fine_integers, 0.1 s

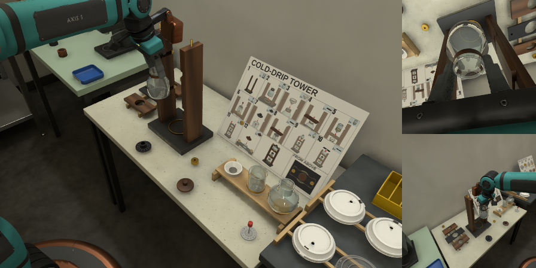R 632 -57 292, 22 -9 -97, 39 92 0, 43. Base. Camera -48 -600 804, 65 37 -67, 50 -87 0
63224,-5734,29166,5769,28460,-725,4272,0,0,0

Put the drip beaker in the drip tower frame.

64189,-6141,22550,5012,28572,-597,3277,-23,12,1
